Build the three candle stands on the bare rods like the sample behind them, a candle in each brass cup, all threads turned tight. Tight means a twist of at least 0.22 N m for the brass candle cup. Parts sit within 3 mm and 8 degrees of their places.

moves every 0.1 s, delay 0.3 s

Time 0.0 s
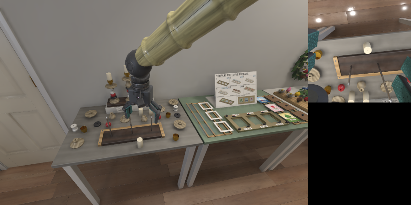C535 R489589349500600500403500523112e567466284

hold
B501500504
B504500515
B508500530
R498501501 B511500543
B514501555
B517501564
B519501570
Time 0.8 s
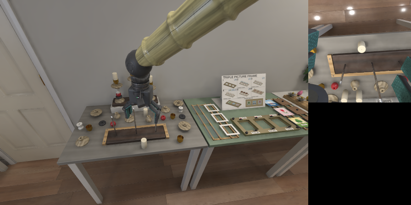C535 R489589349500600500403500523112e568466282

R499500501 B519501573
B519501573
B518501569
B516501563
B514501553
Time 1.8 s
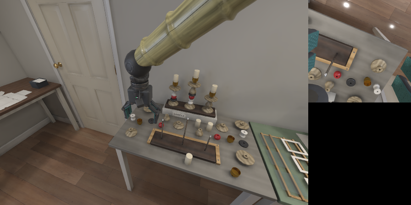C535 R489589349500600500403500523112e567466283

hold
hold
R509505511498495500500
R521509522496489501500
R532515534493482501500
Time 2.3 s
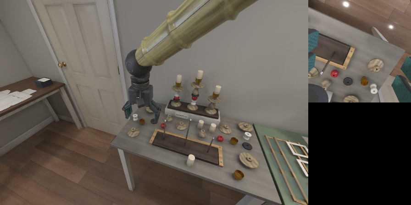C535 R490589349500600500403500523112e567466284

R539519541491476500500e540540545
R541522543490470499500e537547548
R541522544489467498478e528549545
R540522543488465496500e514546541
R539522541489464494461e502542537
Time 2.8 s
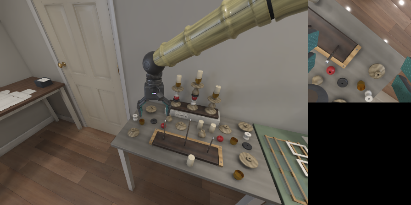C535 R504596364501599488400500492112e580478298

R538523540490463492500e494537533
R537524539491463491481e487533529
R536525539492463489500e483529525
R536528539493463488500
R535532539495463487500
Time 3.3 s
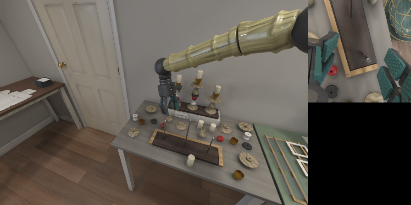C535 R528609389525593474431499428058e587506323

R533535537497463487500e485520515
R530541534499465487500e488520514
R527547531501467488500e489520513
R519551523502471490500e489520512
R511549514502476491500e489519511
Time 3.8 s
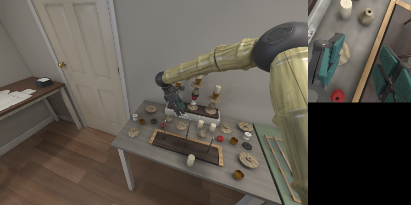C535 R546625407555583490484499401054e581517331

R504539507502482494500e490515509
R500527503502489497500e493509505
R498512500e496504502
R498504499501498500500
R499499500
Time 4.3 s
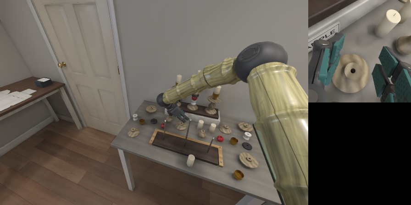C535 R554650416565574517527499404054e575528337

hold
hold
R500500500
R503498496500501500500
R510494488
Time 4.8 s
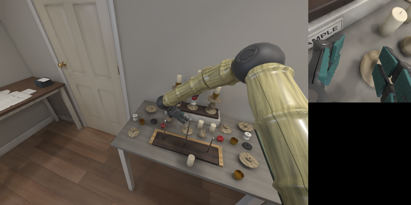C535 R553652416565573520529500404054e574529338

R516492480500504500500
R520494475500508500500e516490493
R517500478500509500500e514497496
R511507487500507500500
R505508494499504500500
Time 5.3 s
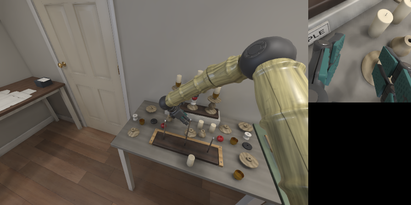C535 R560649409566573516523500403054e579524335

R501504498499502500500
hold
hold
R506500490
R513501482
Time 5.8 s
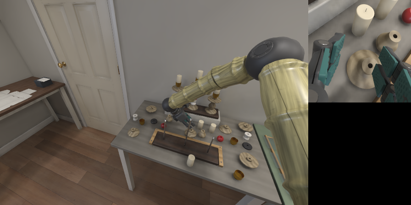C535 R563652405567573511516500401054e581525335

R513509483e510499497
R507517490e506509503
R502519496e501511505
R500513499e498508504
R500506499e499506503
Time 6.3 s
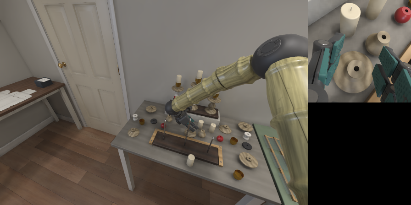C535 R567656399567573511517500401054e584525335

hold
hold
hold
hold
hold
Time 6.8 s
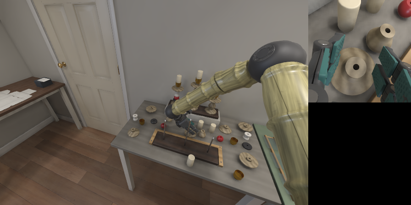C535 R567659399567573511516500401054e584527335

hold
R499499500
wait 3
R500500500500500500460
R500500500500500500460
R500500500500500500460
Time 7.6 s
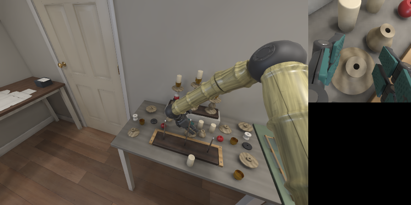C535 R567659399567573511516500401054e584527335

R500499500500500500469
hold
hold
R500492500500499500500
R499478500500497499500
R499461499500493500500e507471484
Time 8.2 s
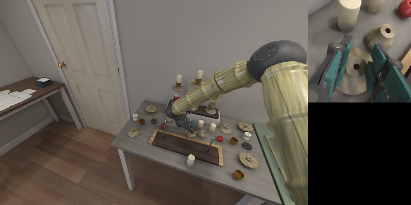C535 R567659399567573511516500401030e584527335

R499446499500490500500e513461475
R500438499500487500500e515456469
R500436499500485500500e516454465
R498437498500483500500e518457462
R498436497500482499500e520460460
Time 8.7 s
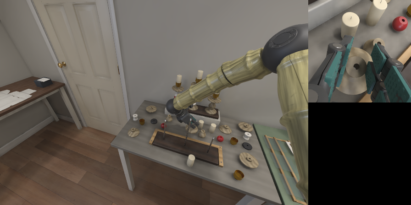C535 R567640399565573519528500404030e589510325

R498437495500483500500e522463457
R497437493500483500500e523466455
R496443488500484500500e522471456
R494451482500486500500e520475459
R491469475500489500500e516482467
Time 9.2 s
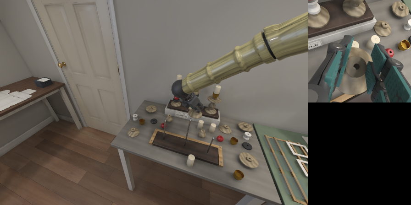C535 R566609397557573537555500416030e598492307

R489492469500492500500e510489478
R490508471500494499500e506495487
R492514478499495500500e503499495
R495511487499497500500e501500500
R498505495
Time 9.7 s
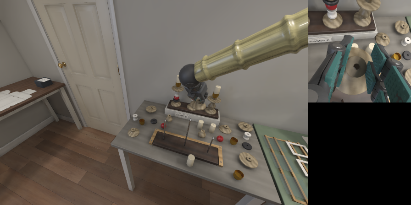C535 R562589384546573551574500433030e608480287

hold
hold
hold
R489501491
R479502482
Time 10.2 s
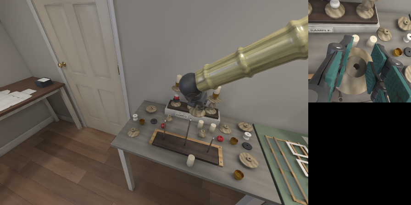C535 R560593379544573552577500436030e608480287

R475501479e485493501
R478502481e488496501
R488505489
R496508496
R499509499
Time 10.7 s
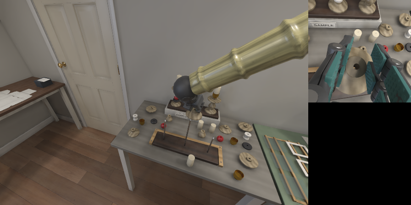C535 R553594374544573552577500436030e604478287

R499513500
R499525500e496510518
R500539500e494517527
R500550501e491522533
R499552500e490526535
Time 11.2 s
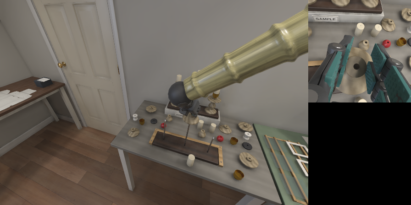C535 R550599371544573552577500436030e600479292

R499553499e490529537
R499554499500500501500e490532536
R499555500e490535536
R500552500e491536533
R499546499e492533529
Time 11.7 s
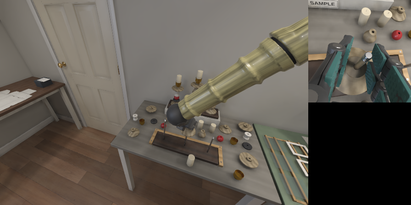C535 R550626371544573552576500436030e594494311

R499537499e494529523
R500524499e496520514
R500513499
R500505500
R499501500500500500519
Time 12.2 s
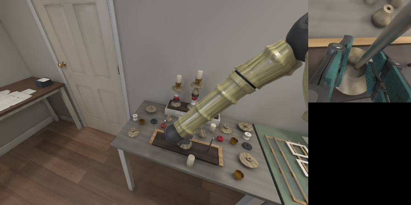C535 R550650371544573552576500436030e590509324

hold
hold
hold
hold
hold
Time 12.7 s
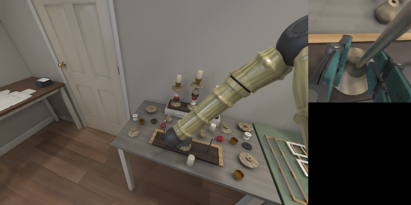C535 R550653371544573552577500436050e589511326

R496488495
R491474490e499480487
R483460487e497470480
R477452486e492465476
R470450488e487465476
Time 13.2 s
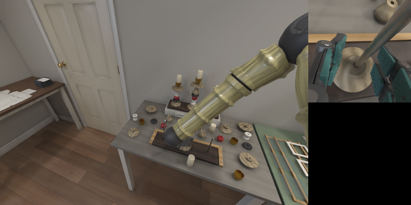C535 R548648368544573552577500436049e589507323

R463453493500497500500e484469479
R456461502500489500500e484477484
R449470511500481500503e487485490
R445482519500474500500e490495497
R444492524500470500500e494504504
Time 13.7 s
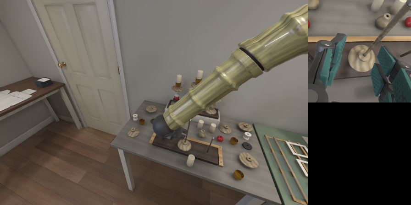C535 R531624364540573555581500441049e583491312

R445501528500467500500e498511511
R446507530500466500500e500516515
R447513531500466501500e501522519
R448516532500467501500e501526522
R450521532500469501500
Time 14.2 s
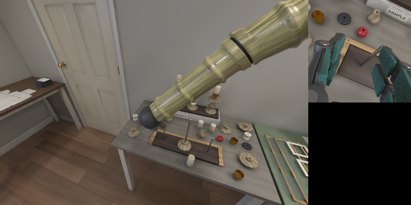C535 R504620375510573567599499486052e579491313

R452525531501474501500
R455531530501483501500e480536528
R460535528500491501500e474538528
R469540522e477542527
R478541515e483541524
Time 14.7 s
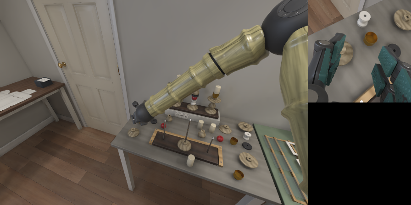C535 R475632394474573563592500539052e571507327

R488535508e491535519
R496524504e498525512
R500513501
R500504499
R499500499
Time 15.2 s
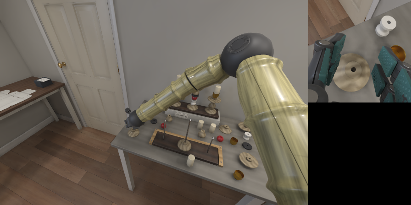C535 R464650401472573562591500541052e563525337

R500500500
hold
hold
hold
R500501500
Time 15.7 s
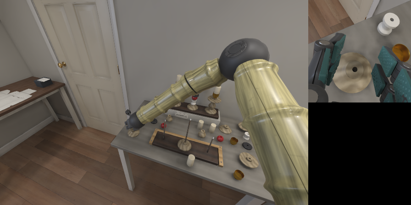C535 R464651401472573562591500541052e563526338

hold
hold
hold
R500509500
R501518501
R501519501
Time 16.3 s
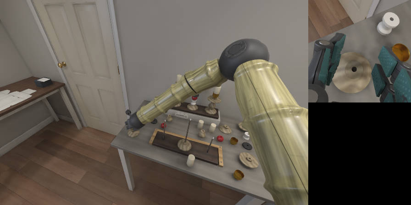C535 R465651401472573562591500541052e563526338

R500513501
R500506500
hold
hold
hold
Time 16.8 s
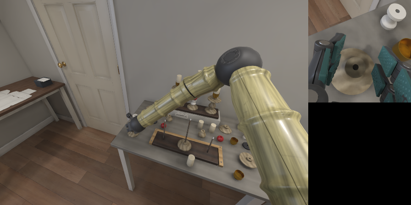C535 R465659401472573562591500541052e563533341

R500500500500500500460
R500500500500500500460
R500500500500500500460
R500499500500500500461
hold
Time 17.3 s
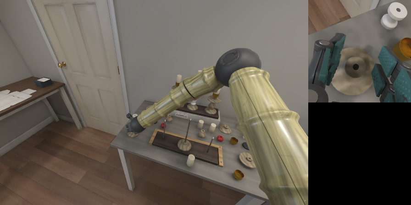C535 R465659402472573562591500541048e563533341

hold
R502493499
R507481499500501500500e507485494
R518468498500503500500e514471487
R530459497500505500500e521462481
R537455495500506500500e526459476
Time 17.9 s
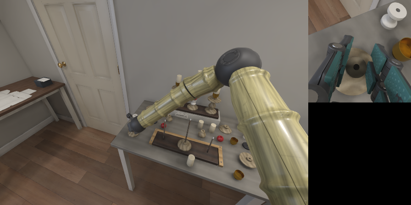C535 R466657401472573562591500541030e565530339

R542455495500506500500e528457472
R544457495500507499500e528459470
R545458495500507499500
R546460495499507500500
R547460495499507500500e526464464
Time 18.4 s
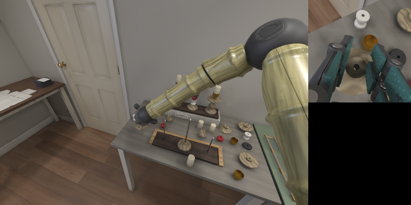C535 R484635399477573565595500532030e579509327

R546462496500507499500e525468464
R543465496500506499500e523471465
R535472496500504500500
R524480498500503500500
R514489499
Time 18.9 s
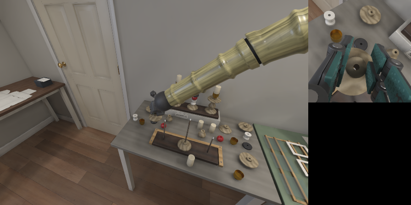C535 R508613397486573567598500521030e593491308

hold
R501499500
hold
hold
R499500486
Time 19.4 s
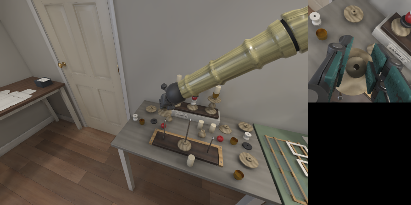C535 R517606396488573567599500517030e597486302

R499501473
R500501470e510498492
R500502474e508499494
R500505485e505501499
R499507494e502504503
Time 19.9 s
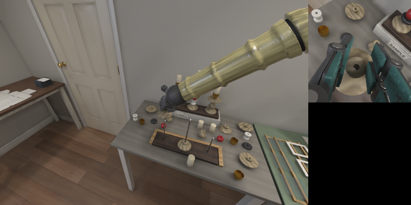C535 R517607389488573568599500517030e600486299

R499509498e501506506
R499513499e501509509
R500524500e503518518
R500536500e505528526
R500545500e506536531
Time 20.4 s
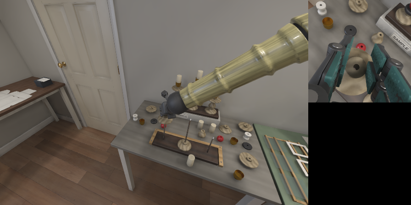C535 R517609383488573567599500517030e602487300

R500550500e505542534
R500551500e505544533
R500550500e504544530
R500547499e502542526
R499539499e501537521
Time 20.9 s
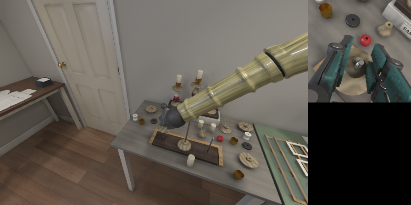C535 R517629383488573567599500517030e603503314

R499526499
R500515499
R500506499
R500502500500500500519
hold
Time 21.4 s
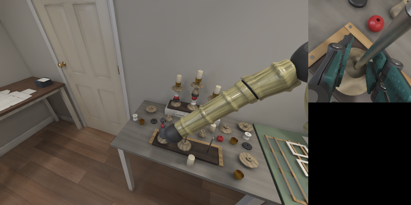C535 R517652383488573567599500517030e605524327

hold
hold
R499499499
hold
hold
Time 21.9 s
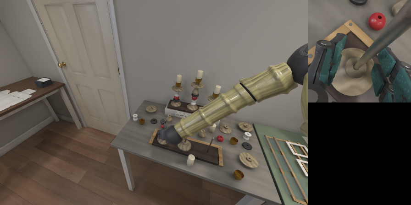C535 R517654383488573567599500517049e605524327

R500500500
hold
R500497500
R501485497500499500500
R502469493499498500500
R503453489499496499500e505455470
R504442488499495499500e506446460
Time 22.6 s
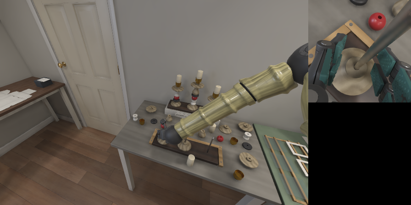C535 R517652382488573567599500517049e605521326

R506438488498495500500e505441451
R508436488498494500500e502439444
R512438489498493499500e513452443
R515440490498493499500e529470445
R523442493498493500500e539482445
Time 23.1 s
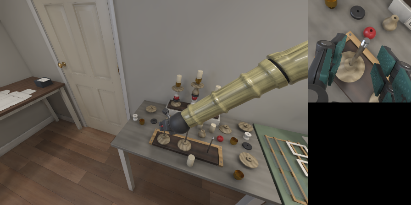C535 R520625377483574565597500525049e608493303

R530446496497493500500e534483443
R537457500497493499500e527486448
R544468505498493499500e533499456
R551484511499492499503e547520470
R558500516498492499500e557540483
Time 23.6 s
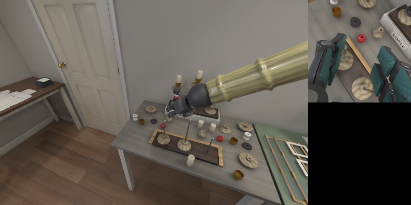C535 R531594373476577559593500538049e624482274

R561514519498492499500e557551491
R558522520498492499500e551554496
R545522516499494498500e536543499
R527515511e519526500
R513508506500498499500e508513500
